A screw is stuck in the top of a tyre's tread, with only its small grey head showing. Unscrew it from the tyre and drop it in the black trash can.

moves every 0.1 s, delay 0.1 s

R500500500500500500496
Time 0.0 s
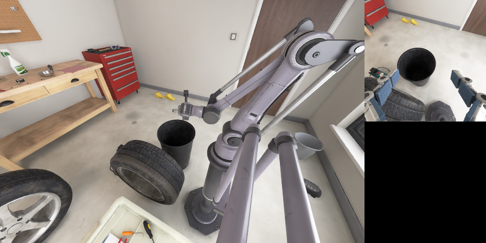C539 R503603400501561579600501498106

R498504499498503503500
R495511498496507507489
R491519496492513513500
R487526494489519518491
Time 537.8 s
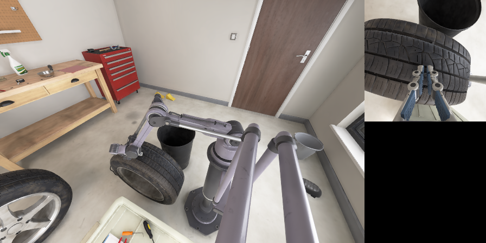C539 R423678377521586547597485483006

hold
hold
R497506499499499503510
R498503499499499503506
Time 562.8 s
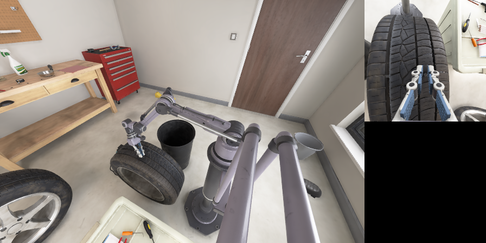C539 R427677376527590466456480412010

hold
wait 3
R500500501501496499500
R499500501502492499500
R499500500502491499500
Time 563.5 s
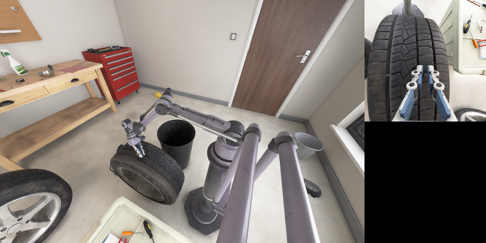C539 R427677376528590468458481411010

R499500500502491499500
hold
hold
R500500501500500499500
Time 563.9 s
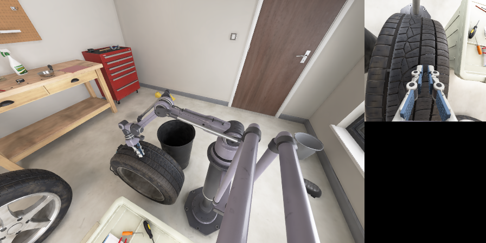C539 R427677376533591473468484407010

hold
R500500500
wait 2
R500502500
R500504500
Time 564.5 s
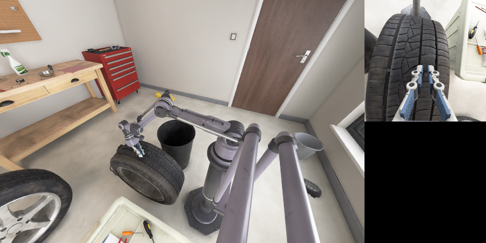C539 R427677376533590473468484407010

R500506500
R500507501
hold
hold
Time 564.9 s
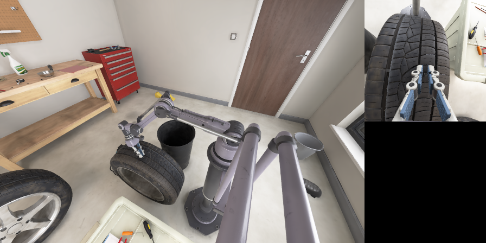C539 R427678376534590473468484407011

R500504501501500501503
R499502500
R499500499
R499498499500500500497
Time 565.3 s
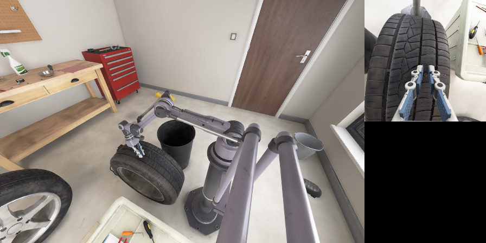C539 R427677376533590474468484406013

R500497501
R501498501
hold
R501501500
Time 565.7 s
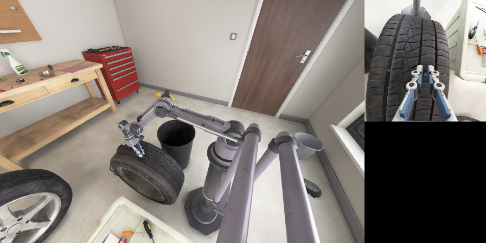C539 R427677376534590474468485406011

hold
hold
hold
R499502500
R499504501
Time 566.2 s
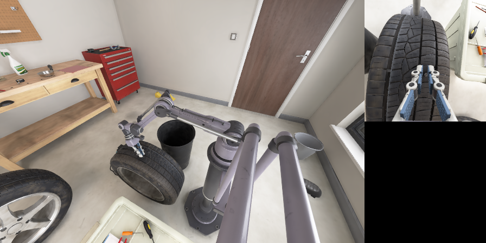C539 R427677376533590474468484406011

R500505501
R500506501500500501500
R499506502
hold
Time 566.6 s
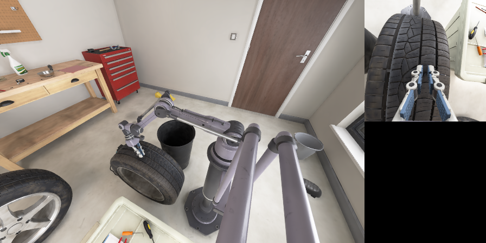C539 R427678377534590473469484406011

hold
R499508501
R499510501501500501489
hold
hold
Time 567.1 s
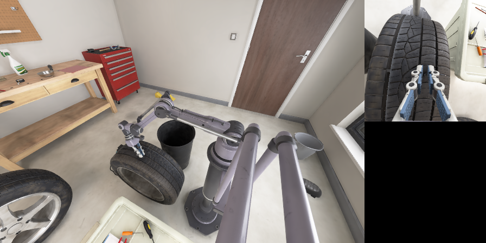C539 R427678377534590473469484406011

hold
hold
hold
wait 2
R499510504503493500500
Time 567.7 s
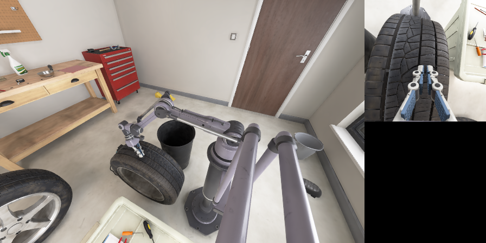C539 R427678376534590472469483406006

R499510504504485500500
R498510504505482500500
R498510504504483500500
R498510504503489501500
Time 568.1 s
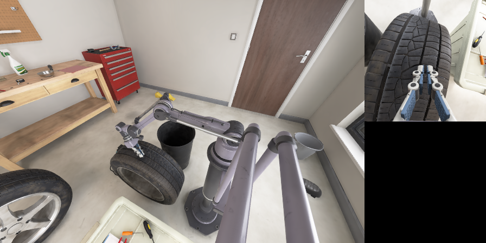C539 R427678376539590481486485402006

hold
hold
R498511504503492502500
R497511503504484501500
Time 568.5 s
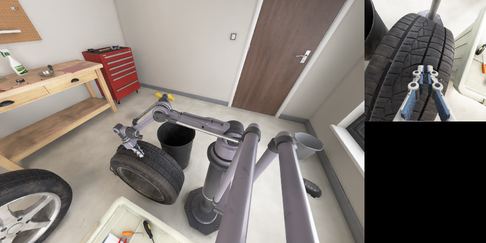C539 R426678376542590485495486401006

R497511503504481501500
R497511503503481502500
R497511503503481502500
R497510503503482502500
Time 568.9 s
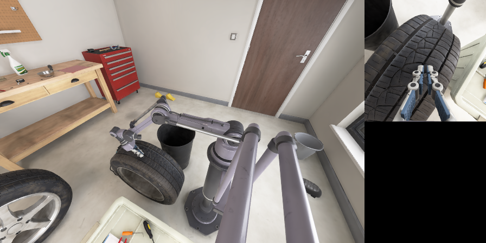C539 R426678377545589497517488402006

R497510503502489502500
hold
hold
R498507501502499502510
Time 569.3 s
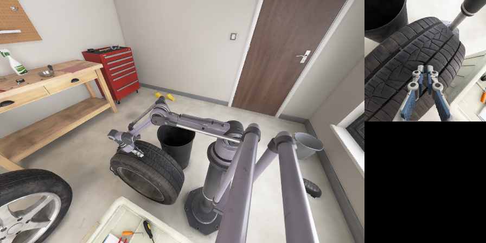C539 R426678377545589507535489407007

R499503500502499502506
R499500499
R500497498500501502500
R501496500499507501500
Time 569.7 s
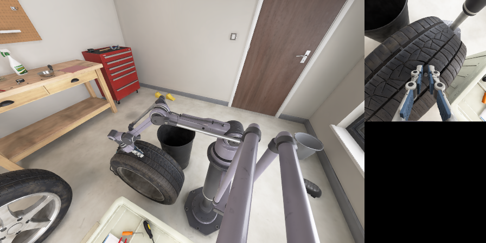C539 R426678377544590508536491407012

R501496501498513501500
R501498501498516501500
R501500501498515501500
R501502501498509500503
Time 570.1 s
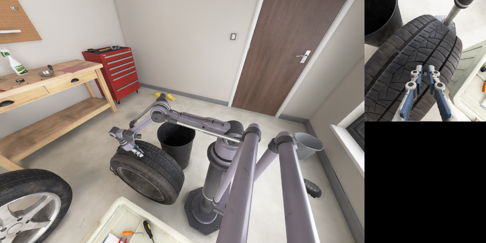C539 R426676377543590500521490403013

R500502500499503500500
R500501500500501500495
hold
hold
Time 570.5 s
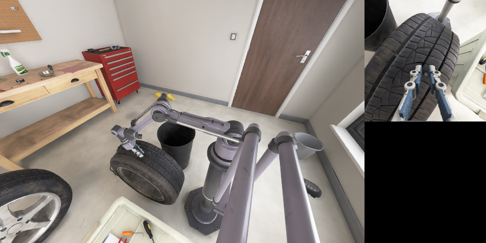C539 R426677377542591495512488401014

hold
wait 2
R500502500
R500504501
R499505501
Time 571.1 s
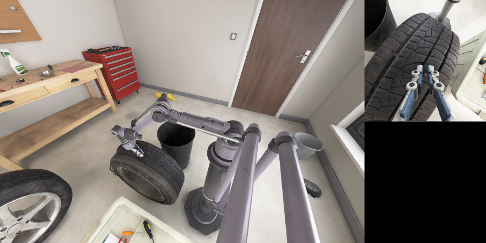C539 R426677377542591495512488401010

R499506502
R499506502
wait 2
R499508502
R499510502501500501489
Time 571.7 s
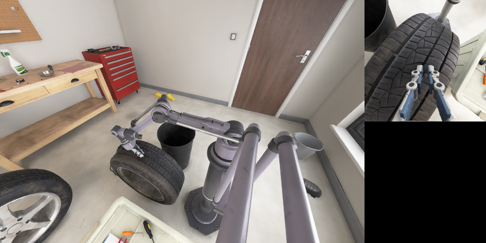C539 R426677377543590494512488402011

hold
hold
hold
R498510503
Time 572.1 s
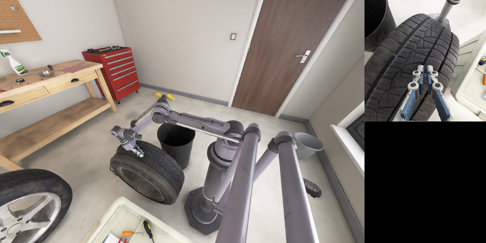C539 R426678377544590494512487402006

hold
hold
hold
R499510503502492502500
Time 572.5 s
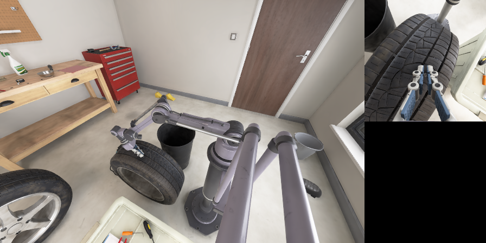C539 R426678377544590494512487402006

R499511503503484502500
R499511503504481501500
R498510503504483501500
R498510503503489501500
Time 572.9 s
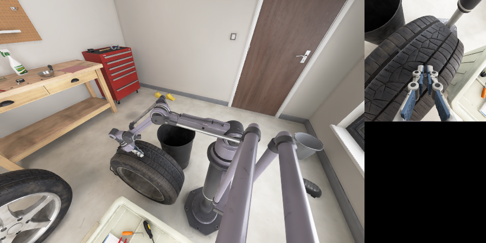C539 R426678377544590505533489406006

hold
R499511503
hold
R499511503501498502500
R499511503502491502500
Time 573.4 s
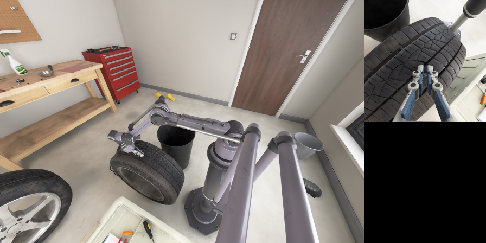C539 R426678377544589509538490408006

R498511503503484502500
R498511503503482501500
R498510503503482501500
R498510503502488502500
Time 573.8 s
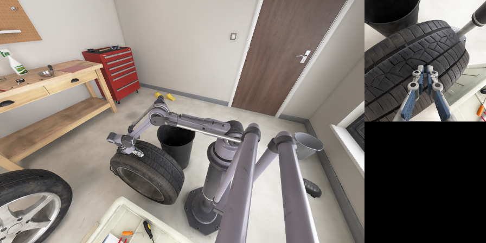C539 R426678377542589517552491415006

hold
hold
hold
R498507501501499502510
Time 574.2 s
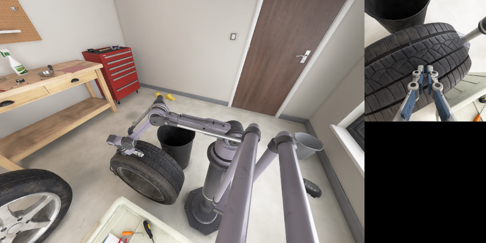C539 R426678377540589523563492422006

R498503500501499502507
R499500499
R500497498500501501500
R500495499499505500500
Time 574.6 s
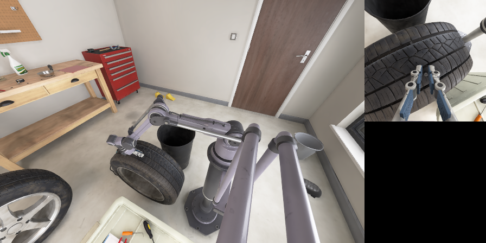C539 R425678377539589524563493423013

R501496501498508500497
R501499501498510500500
R501500501499510500500
R500501500499507500500
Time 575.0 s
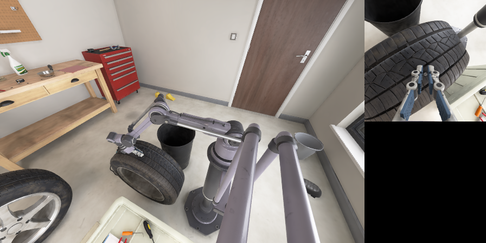C539 R426676377541590518554492417010

R499502500
hold
hold
hold
R501500500498503500500
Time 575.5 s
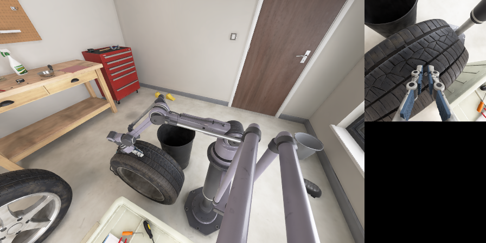C539 R426677377542590514549491413010

R502500501496507500500
hold
R500500501499502500500
hold
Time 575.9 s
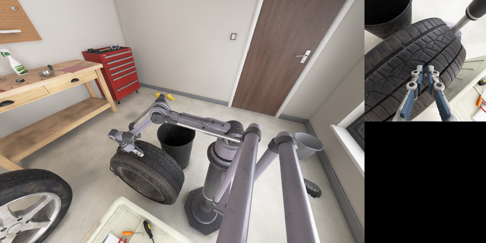C539 R426677377543590509544488411010

R500500500
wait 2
R500502500
R499504501
R499505501
